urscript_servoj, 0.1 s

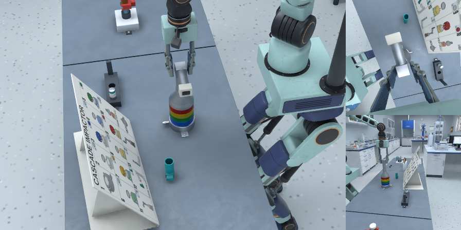R joints -42 2 -30 113 1 64 102, 400 79 1055, 1 -1 -100, 100 0 1, 45. Torso joints 321. Base. Camera 552 1170 2068, -7 -66 -74, -99 15 -3
servoj([-0.7392, 0.0395, -0.5322, 1.9793, 0.0096, 1.1250, 1.7723])
rq_move(172)
set_torso([0.321])
set_base([0.000, 0.000, 0.0000])

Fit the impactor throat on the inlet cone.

rq_move(151)
